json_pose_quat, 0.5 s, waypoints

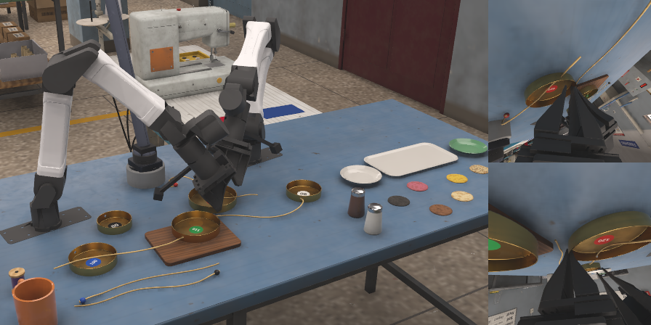R 255 46 18, 23 54 -81, -92 40 1, 2. L 229 132 52, 35 -53 -77, 84 -19 51, 12. Camera 1367 -749 782, -71 56 -43, 61 79 1
{"right": {"position": [0.255, 0.046, 0.018], "rotation": [0.255, -0.521, 0.796, 0.172], "gripper": 0.002}, "left": {"position": [0.229, 0.132, 0.052], "rotation": [0.336, 0.772, 0.540, -0.008], "gripper": 0.012}}

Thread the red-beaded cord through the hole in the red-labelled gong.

{"right": {"gripper": 0.000}, "left": {"position": [0.259, 0.156, 0.047], "rotation": [0.230, 0.712, 0.628, -0.215], "gripper": 0.024}}
